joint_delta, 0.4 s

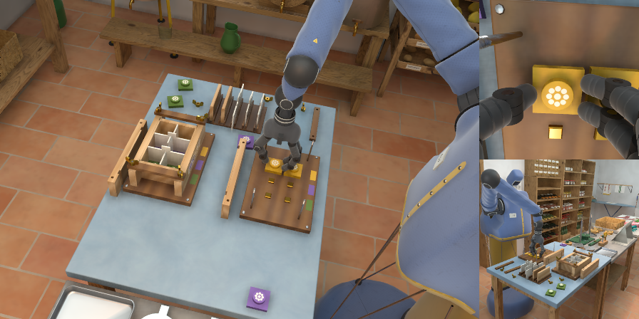R joints 123 24 -128 128 -54 11 -2, 574 -83 32, -2 1 -100, -99 -16 2, 42, tips 0 -34 177, 15 30 178, -15 31 178. Torso joints 617. Base. Camera 421 877 1108, 18 -64 -75, -93 -37 9

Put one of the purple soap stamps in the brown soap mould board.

R528466542499495546548499t500501500i500501500m500500500 B500500500
